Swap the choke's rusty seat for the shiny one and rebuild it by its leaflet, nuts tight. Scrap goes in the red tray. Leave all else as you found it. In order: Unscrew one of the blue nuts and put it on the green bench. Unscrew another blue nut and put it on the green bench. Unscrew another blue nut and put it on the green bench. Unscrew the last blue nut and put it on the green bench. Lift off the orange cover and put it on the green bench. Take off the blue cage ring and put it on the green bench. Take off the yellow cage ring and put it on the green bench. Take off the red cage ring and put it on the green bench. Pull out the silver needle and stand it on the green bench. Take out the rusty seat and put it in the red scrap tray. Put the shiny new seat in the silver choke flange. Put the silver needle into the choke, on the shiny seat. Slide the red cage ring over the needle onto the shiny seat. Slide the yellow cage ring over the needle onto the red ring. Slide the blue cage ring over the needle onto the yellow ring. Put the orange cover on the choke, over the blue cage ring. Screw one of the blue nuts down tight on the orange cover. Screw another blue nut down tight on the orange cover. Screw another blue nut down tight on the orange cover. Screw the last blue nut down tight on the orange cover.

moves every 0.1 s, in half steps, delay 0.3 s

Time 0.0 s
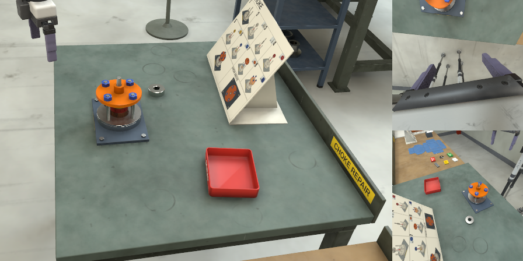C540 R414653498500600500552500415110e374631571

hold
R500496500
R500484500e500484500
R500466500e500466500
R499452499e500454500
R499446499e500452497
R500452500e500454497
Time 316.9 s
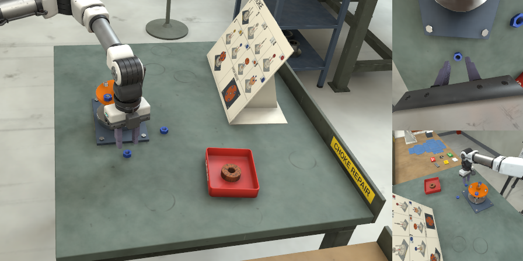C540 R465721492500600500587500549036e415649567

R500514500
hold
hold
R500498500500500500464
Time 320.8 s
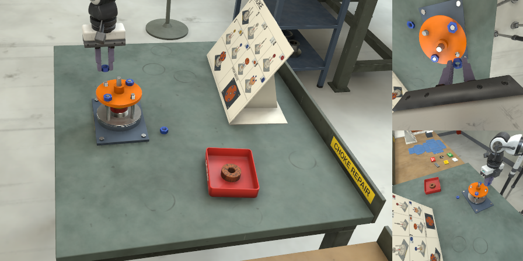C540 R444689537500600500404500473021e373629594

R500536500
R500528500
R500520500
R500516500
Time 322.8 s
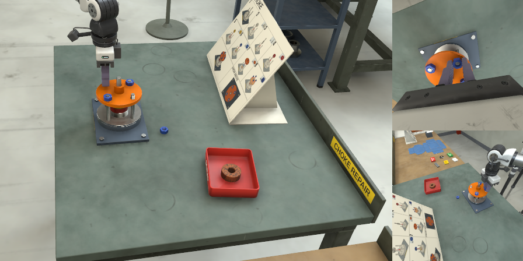C540 R444700537500600500504500600021e376645597

R500502500500616500500e504524502
R500502500500616500500
R500502500499614499500
R500502500499614499500
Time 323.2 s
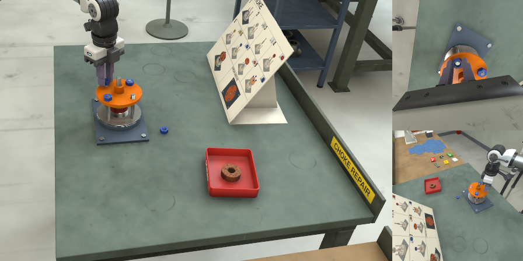C540 R444701537500600500577500564021e377649597

R500502500501614499500
R499502499501614499500
R499502499500614500500e504522499
R499502499500616500500
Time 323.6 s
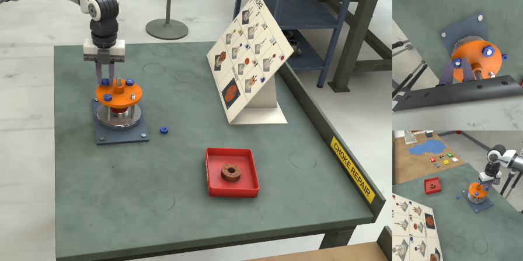C540 R444701537500600500600500496021e377651597

R499502499500616500500
R499502499500614500500
R499502499500614500500
R499502499500614500500
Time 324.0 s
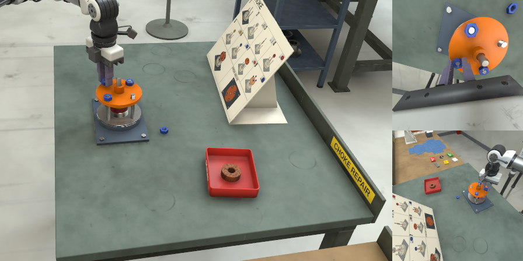C540 R444701537500600500555500417021e377655597

R499502499500608500510e503512500
R500502500500568500500
R500502500500526500500
hold
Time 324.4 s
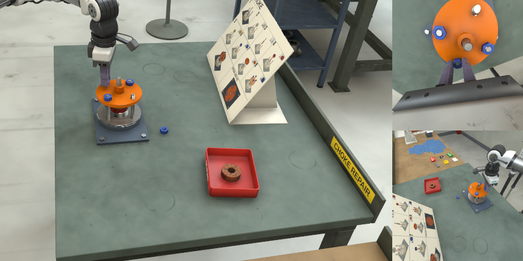C540 R444701537500600500476500403021e378656597

R499500499500492500500
R500500500500452500500
R500500500500408500500
R500500500500384500500
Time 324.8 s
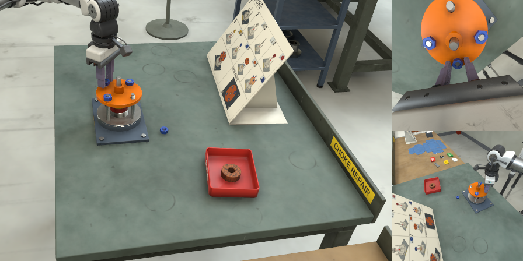C540 R444701537500600500457500410031e378657597

R500500500500380500500e500496500
R500500500500380500500
R500500500499380499500
R500500500499380499500
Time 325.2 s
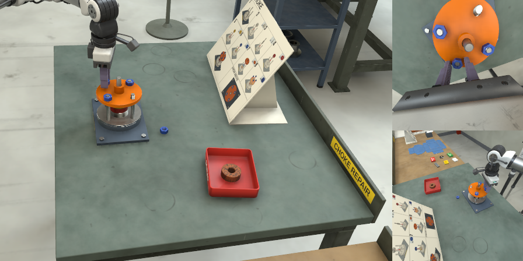C540 R444701537500600500522500402031e377655597

R500500500499380501500
R500500500499382501500
R500500500500382500500
R500500500500380500500
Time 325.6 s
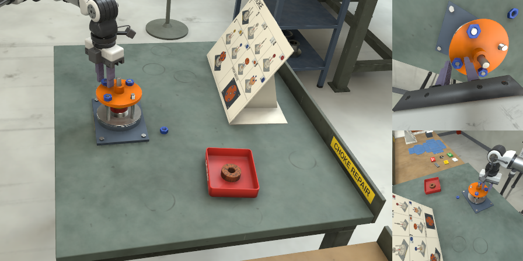C540 R444701537500600500589500454031e377653597

R500500500500380500500
R500500500500380500500e496490501
R499500501500380500500
R500500500500380500500
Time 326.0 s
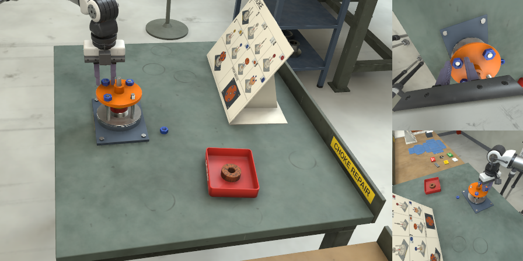C540 R444701537500600500596500528031e377650597

R500498500500382500500
R500500500499382499500
R501500501499380499500e497488500
R500500500499380501500
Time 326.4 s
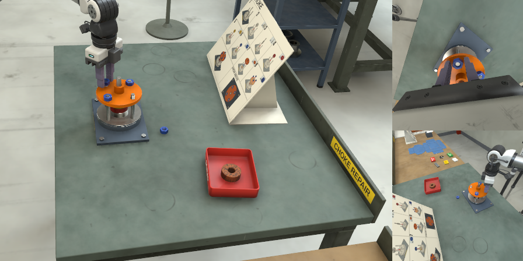C540 R444701537500600501540499592031e376647597

R500500500499380501500
R500500500500382500500
R500500500500382500500
R500500500500380500500
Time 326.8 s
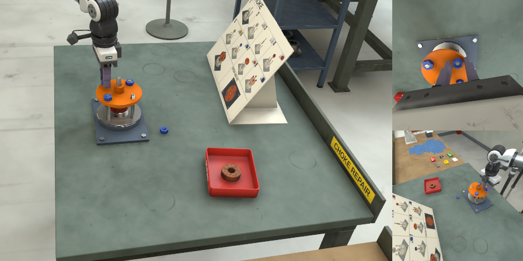C540 R444701537500600500446500584031e376642597

R500500500500388500469
R500500500500430500500
R499500499499472501500
R500500500
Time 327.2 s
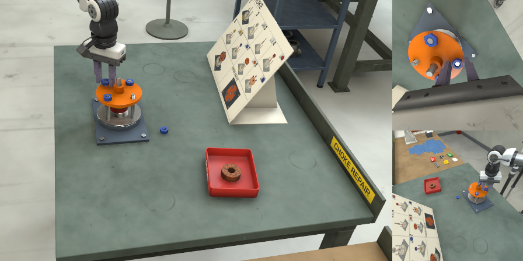C540 R444701537500600500401500513031e375636596

Re501508501
hold
hold
hold
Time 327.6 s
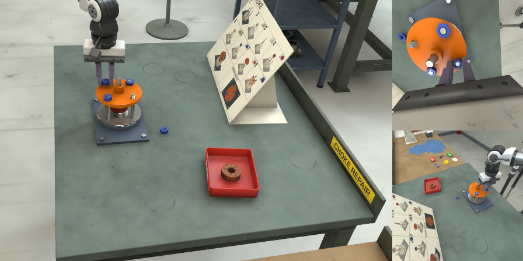C540 R444701537500600500400500492021e375636595

R500500500500550500500
R500500500501598499500
R500500500501618499500
R500500500501620499500
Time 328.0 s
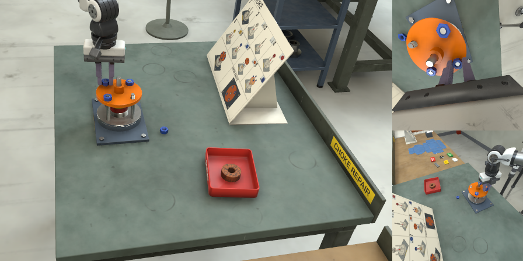C540 R444701537500600500400500492021e375637596

R500500500500620500500e501526504
R500500500500620500500
R500500500501620499500
R500500500501620499500
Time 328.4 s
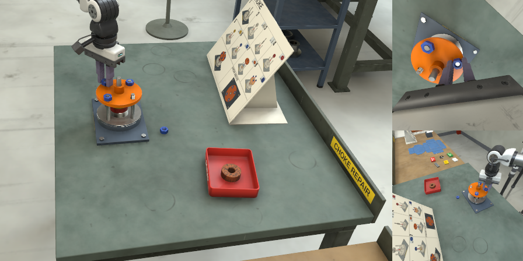C540 R444701537500600500431500572021e376642596

R500500500500620500500
R500500500500620500500e504526502
R500500500499620499500
R501500499499620499500
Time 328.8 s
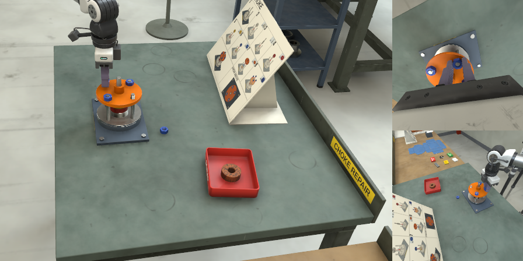C540 R444701537500600500511500599021e376646597

R501500499500620500500
R501500499500620500500
R500500500499618499500
R499500499499618499500
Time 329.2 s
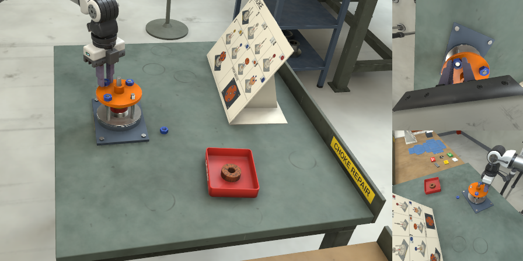C540 R444701537500600500584500555021e377650597

R499500499500620500500
R499500499500620500500e504518499
R499500499500620500500
R499500499500620500500
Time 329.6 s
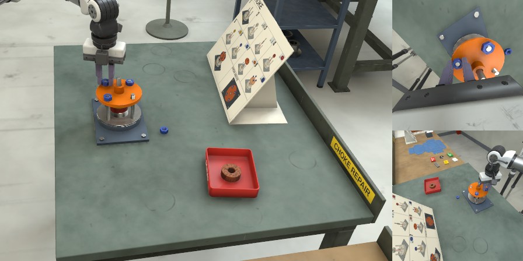C540 R444701537500600500598500482021e377652597

R499500499499620499500
R499500499499620499500
R499500499500620500500
R499500499500612500510
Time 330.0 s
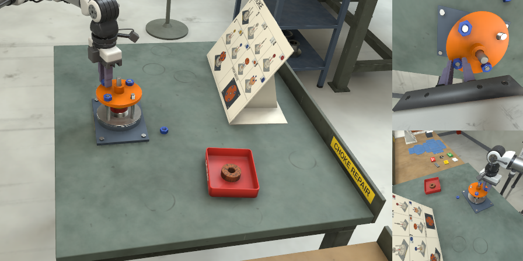C540 R444701537500600500540500408021e377656597

R499500499500572500500
R499500499500528500500
hold
hold
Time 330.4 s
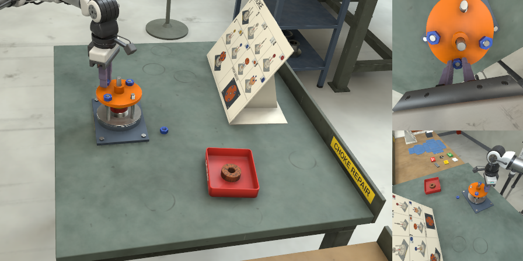C540 R444701537500600500460500408021e378657597

hold
R501500501500492500500
R501500501500450500500e497502503
R500500500500406500500
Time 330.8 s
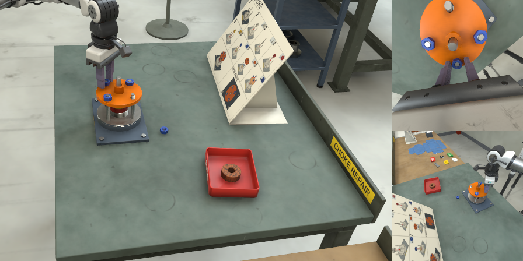C540 R444701537500600500455500411031e378657597

R500500500500386500500
R500500500500382500500
R500500500500380500500e500496500
R499500501500380500500
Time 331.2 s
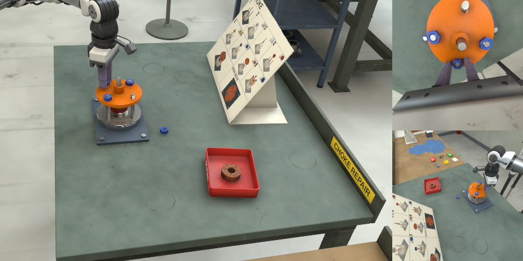C540 R444701537500600500499500400031e377656597

R500500500500380500500
R500500500499380501500
R500500500497382500500
R500500500500382500500
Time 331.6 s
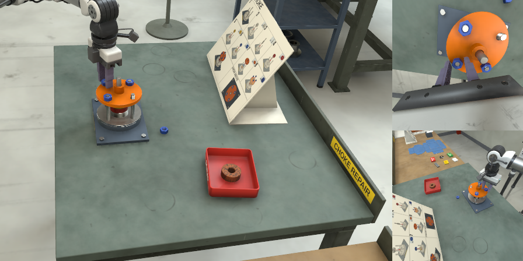C540 R444701537500600500576500435031e377654597

R500500500500380500500
R500500500500380500500
R500500500500380500500
R500500500500380500500e497488500
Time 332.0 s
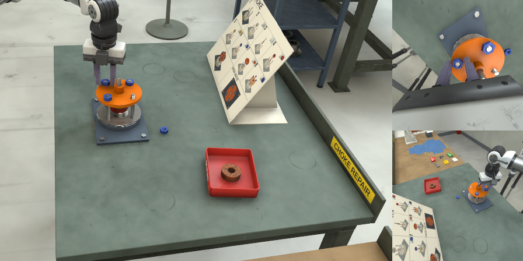C540 R444701537500600500600500505031e377652597

R500500500500380500500
R500498500500382500500
R500498500500382500500
R500500500500380500500e496486501
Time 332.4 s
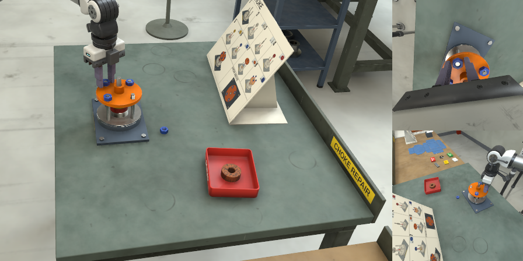C540 R444702537500600500560500580031e376648597

R500500500500380500500
R500500500500380500500
R500500500500380500500
R500500500500382500500
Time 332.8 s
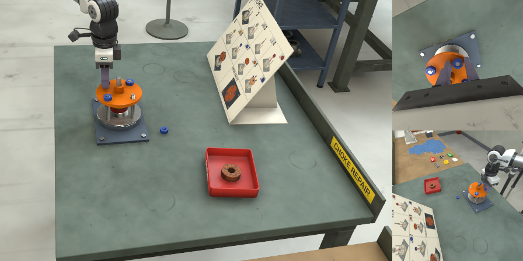C540 R444701537500600500477500597031e376645597

R500500500500382500500e496480498
R500500500500388500469
R500500500500428500500
hold
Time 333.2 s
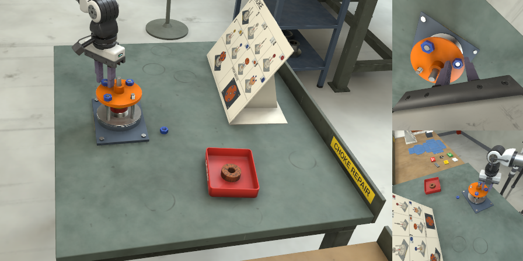C540 R444701537500600500411500545031e376640596

hold
hold
hold
hold
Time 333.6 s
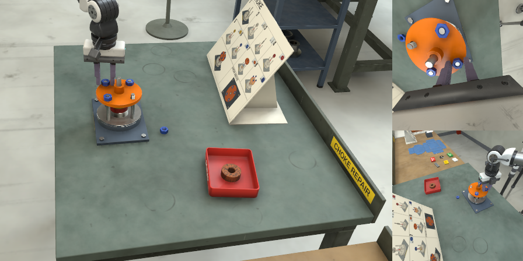C540 R444701537500600501400500494022e375637596

hold
R500500500500548500500
R500500500500596500500
R499500499500618500500e503530506
R499500499500618500500
R499500499500618500500
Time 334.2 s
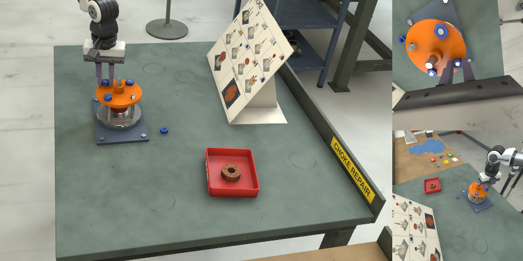C540 R444701537500600501401500517021e375639596

R500500500500620500500
R500500500500620500500
R500500500500620500500
R500500500500620500500e500522503
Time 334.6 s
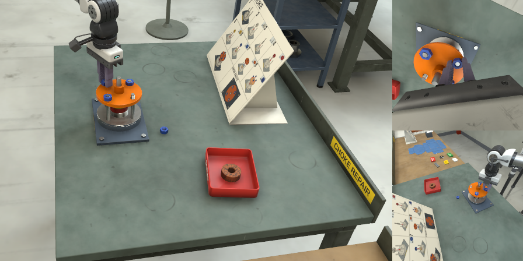C540 R444701537500600501440500580021e376643597

R499500499500620500500
R500500500500620500500
R500500500500620500500
R500500500500618500500
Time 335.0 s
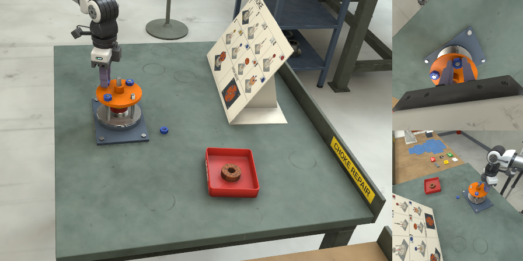C540 R444701537500600500533500594021e376648597

R500500500500618500500
R500500500500620500500e500520503
R500500500500620500500
R500500500500620500500
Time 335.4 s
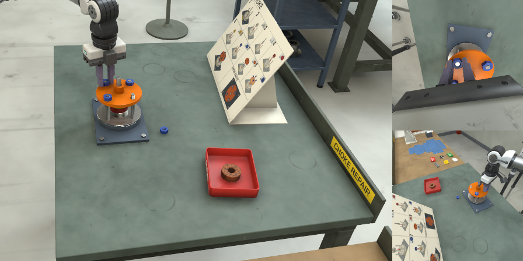C540 R444702537500600500589500545021e377650597

R500500500500620500500
R500500500500618500500
R500500500499618499500
R500500500499620499500e501520501
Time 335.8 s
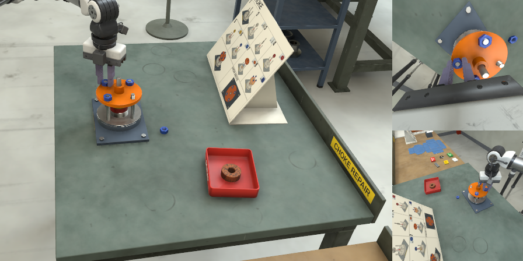C540 R444702537500600500592500461021e377653597

R500500500500620500500
R500500500500620500500
R500500500499612499510
R500500500499572499500
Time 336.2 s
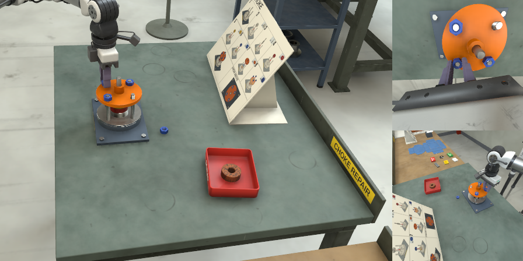C540 R444702537500600500529500404021e377656597

hold
R500500500500504500500
hold
hold
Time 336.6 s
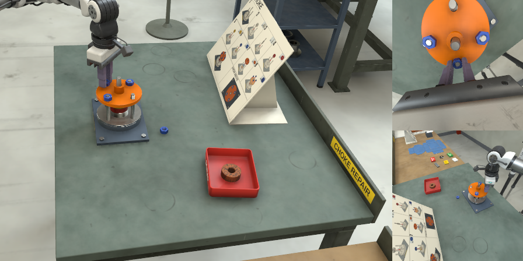C540 R444702537500600500456500410021e377658597

R500500500500492500500
R500500500500450500500
R500500500500408500500
R500500500500386500500
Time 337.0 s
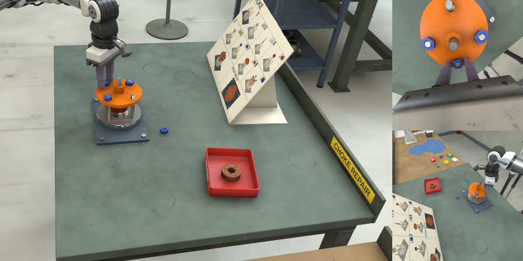C540 R444702537500600500456500410031e377657597

R500500500500380500500e500498500
R500500500500380500500
R499500499499380501500
R499500499499380501500
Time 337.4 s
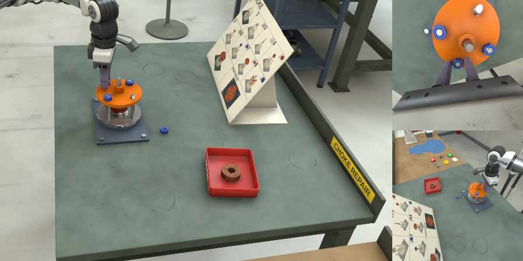C540 R444702537500600500509500400031e377656597

R500500500500380500500
R501500501500382500500
R500500500500382500500
R500500500500380500500e496490501
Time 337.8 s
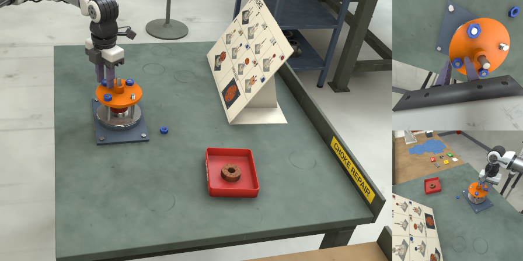C540 R444702537500600500588500453031e377653597

R500500500500380500500
R500500500500380500500
R500498500500380500500e500490500
R500500500500380500500
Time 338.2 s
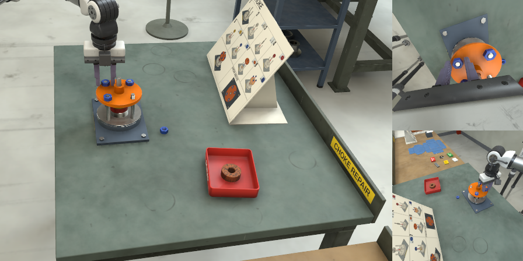C540 R444702537500600500596500527031e377651597

R500502500500382500500
R500502500500382500500
R500498500499380499500
R500500500500380500500
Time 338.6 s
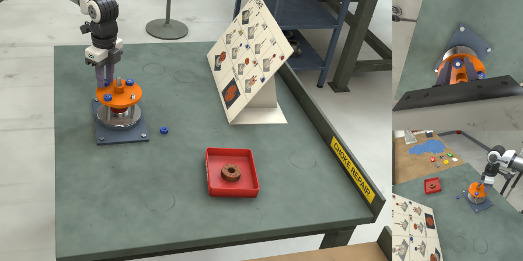C540 R444702537500600500531500595031e376648597

R500500500500380500500
R500500500500382500500
R500498500500382500500e499486499
R500500500499380501500
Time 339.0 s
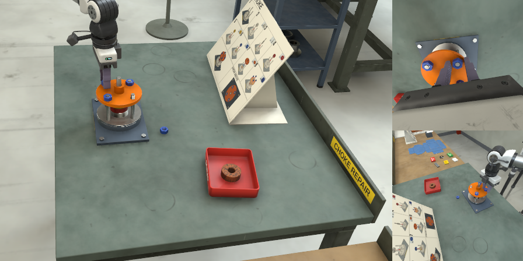C540 R444702537500600500447500585031e376643597

R500500500499388501469
R500500500500428500500
hold
hold
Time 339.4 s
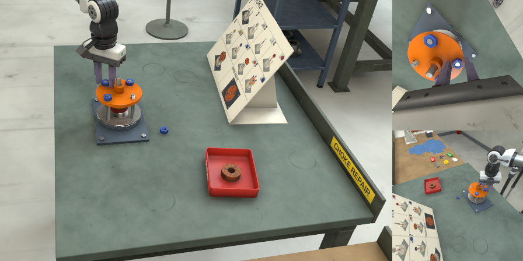C540 R444702537500600500401500515031e375640596

hold
R500500500500500500500
hold
hold
